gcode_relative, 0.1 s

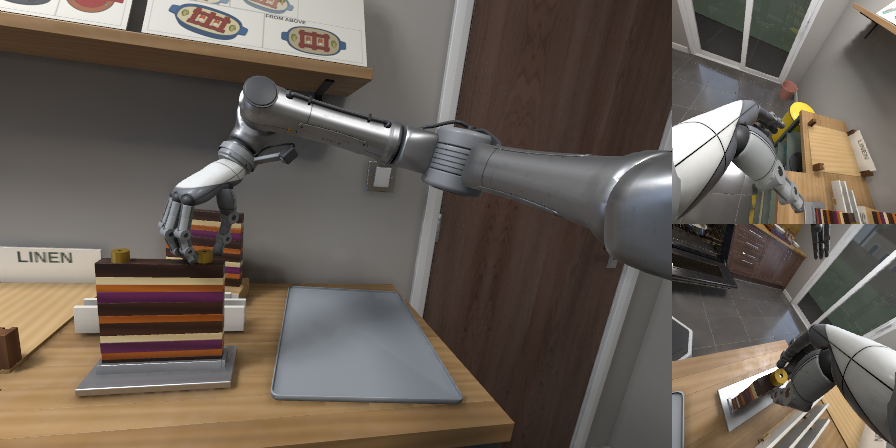R 675 -127 218, 0 0 -100, -5 100 0, 30, tips 15 28 134, 25 74 135, 7 74 135, -11 75 131. L 575 228 371, 64 -49 -59, -36 -87 33, 104, tips 9 10 133, 25 -112 135, 7 -113 135, -11 -113 131. Base. Camera 195 89 386, 66 -72 -21, -72 -69 9

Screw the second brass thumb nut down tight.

T1 G91 G1 X0.4 Y0.3 Z-0.1 A0.1 B0.0 C9.1 S21.0
T1 M100 (thumb) 0.5 1.2 0.0
T1 M100 (index) 0.0 -1.3 0.0
T1 M100 (middle) 0.0 -1.3 0.0
T1 M100 (ring) 0.0 -1.3 0.0
